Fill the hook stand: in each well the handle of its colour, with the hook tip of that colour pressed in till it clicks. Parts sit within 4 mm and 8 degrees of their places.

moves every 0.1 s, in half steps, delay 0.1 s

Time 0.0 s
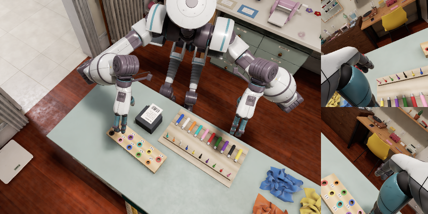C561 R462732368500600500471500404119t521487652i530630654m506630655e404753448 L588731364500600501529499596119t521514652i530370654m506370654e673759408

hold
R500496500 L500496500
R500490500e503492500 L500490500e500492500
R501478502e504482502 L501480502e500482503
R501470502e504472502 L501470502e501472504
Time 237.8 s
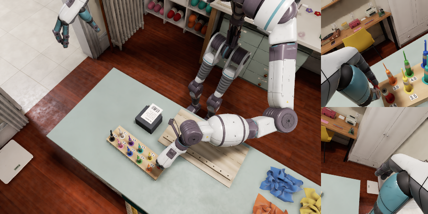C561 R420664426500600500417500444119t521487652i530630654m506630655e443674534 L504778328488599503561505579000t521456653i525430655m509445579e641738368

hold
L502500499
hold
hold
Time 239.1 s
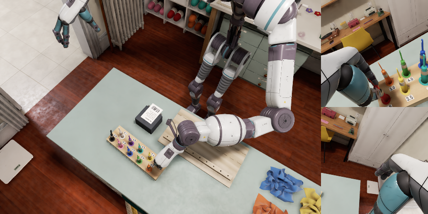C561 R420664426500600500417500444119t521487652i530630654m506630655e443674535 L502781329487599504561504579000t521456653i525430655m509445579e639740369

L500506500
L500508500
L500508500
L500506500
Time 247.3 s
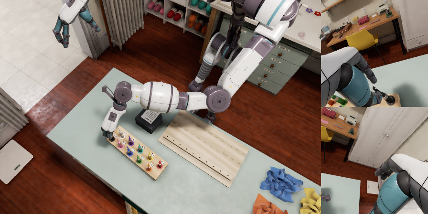C561 R420664426500600500417500444119t521487652i530630654m506630655e443674535 L437777367487599498531506595012t521465653i524419655m508446593e569736395

L500540500t500499500i500503499e504508505
L500522500t500495500i500507499e501504502
L501512502i500506500
Lt500496500
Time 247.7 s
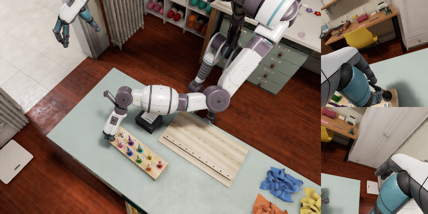C561 R420664426500600500417500444119t521487652i530630654m506630655e443675535 L437784367487599498531506595007t522462653i524424655m508446593e569737395

Lt500496500i501504500
L500500500i501506500
L500502500t500496500
Lt500498499i500502499
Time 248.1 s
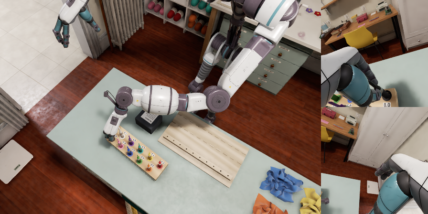C561 R420664426500600500417500444119t521487652i530630654m506630655e443674535 L437784367486599498531506595001t522459653i524428656m508446593e569737395

Lt501493498i501507497m500500497
L497502500500500497500t501488496i502512495m500501496
L493500500501500494500t501487496i502513495m500500496
L490498500501500492500t501487496m500500496
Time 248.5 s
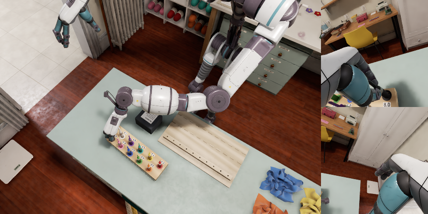C561 R420664426500600500417500444119t521487652i530630654m506630655e443674535 L437784367488599498531505595000t522457653i524429654m508446590e568736396

L490498500501500489500m500500496
L490500500499500488500m500500496
L490500500500500490500m500500496
hold
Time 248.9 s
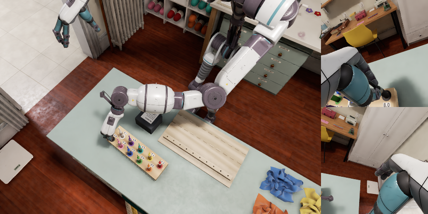C561 R420664426500600500417500444119t521487652i530630654m506630655e443674535 L435784367495600498531503595000t521457653i524429654m508446585e562732398

L499502498500500497500m500500496
hold
hold
Lm500499498
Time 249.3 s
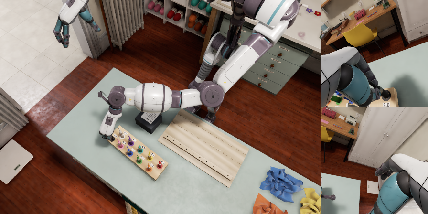C561 R420664426500600500417500444119t521487652i530630654m506630655e443674535 L435784367497600499531502595000t521457653i524429654m509445580e561732399

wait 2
L500500500t501494498i501506498
L502500499t500501500i500501500m500501501
Li500499500
hold
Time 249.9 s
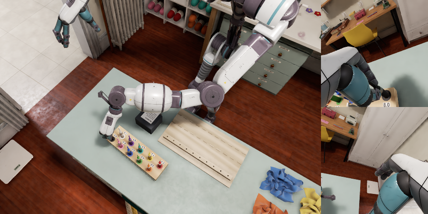C561 R420664426500600500417500444119t521487652i530630654m506630655e443674535 L435784367497600499531502595001t521458653i524428655m509446580e562732399

Lt500501500i500499500
Li500499500
Lt500505500i499495500m500500501
Lt501508500i499491500m500499504
L500498500t500506500m500500505
Lm500503506
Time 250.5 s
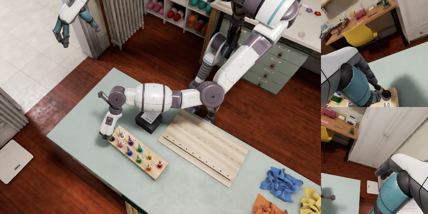C561 R420664426500600500417500444119t521487652i530630654m506630655e443674535 L435784367497600499531502595011t522465653i523421655m509445583e562732399

Lm500501508
hold
L500490500m500498505
L502474499m500499502
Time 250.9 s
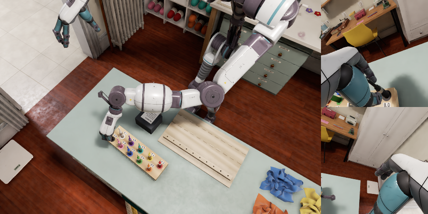C561 R420664426500600500417500444119t521487652i530630654m506630655e443674535 L435784367497600499531502595013t521466653i523418655m509446591e562732398

L503444498
L506420495
L509412498e502472476
L516422501t500502501i499498500e505474476
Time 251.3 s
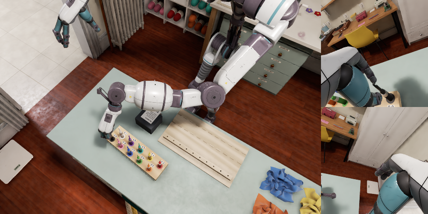C561 R420664426500600500417500444119t521487652i530630654m506630655e443674535 L436769366497600499531502595014t521466653i523418655m509446592e562728395

L535432513t500505501i499494500e522492470
L561436527t500508500i498491500
L589444537t501510500i499490500
L603448545t500511500i499490500
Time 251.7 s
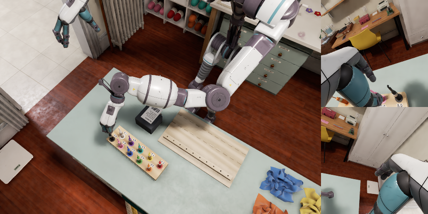C561 R420665426501600500417500444119t521487652i530630654m506630655e443675535 L445757370496600498531503595024t521472653i522411655m509446592e571730388

L609460547t500509500i499492500e570528469
L608476548i500495500e568528473
L588482539e553520480
L558486526
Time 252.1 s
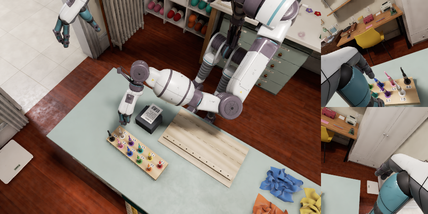C561 R421664426500600500417500444119t521487652i530630654m506630655e443675535 L468749380495600498531503595039t521483653i521401655m509446592e585736382

L528488514
hold
hold
hold
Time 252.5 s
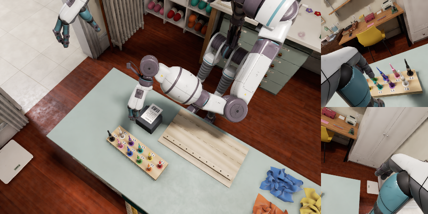C561 R420664426500600500417500444119t521487652i530630654m506630655e443674535 L472747382497600499531502595039t521483653i522401655m509446592e586736382

hold
L502500499
hold
hold
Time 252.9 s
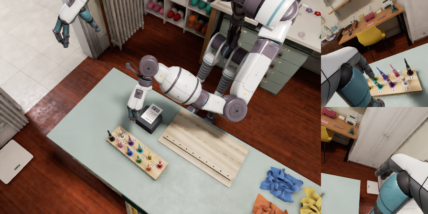C561 R420664426500600500417500444119t521487652i530630654m506630655e443674535 L472747382497600499531502595039t521483653i522401655m509446592e586736381

hold
hold
hold
hold
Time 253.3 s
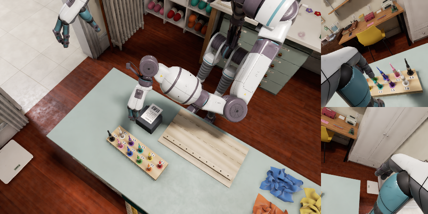C561 R420664426500600500417500444119t521487652i530630654m506630655e443674535 L472747382497600499531502595039t521483653i522401655m509446592e586736381

hold
hold
hold
hold
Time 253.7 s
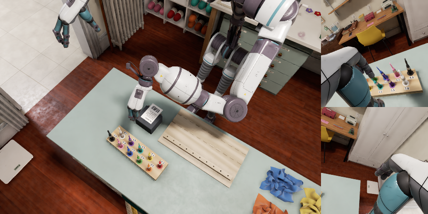C561 R420664426500600500417500444119t521487652i530630654m506630655e443674535 L472747382497600499531502595039t521483653i522401655m509446592e586736381

done
